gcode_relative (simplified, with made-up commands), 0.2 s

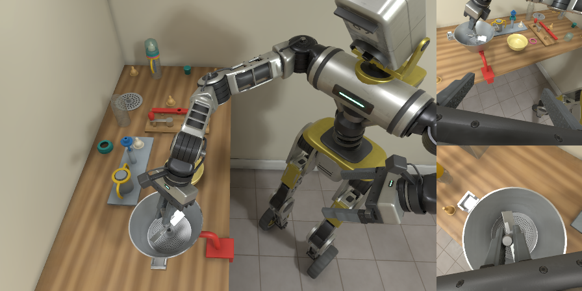R 655 -125 208, 48 5 -88, 12 -99 0, 13. L 369 142 351, 26 -74 -62, -96 -25 -10, 110. Camera 778 220 896, -42 -48 -77, -76 65 1

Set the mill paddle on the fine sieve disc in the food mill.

T1 G91 G1 X-0.8 Y-0.3 Z-7.8 A0.0 B0.0 C0.0 S0.0
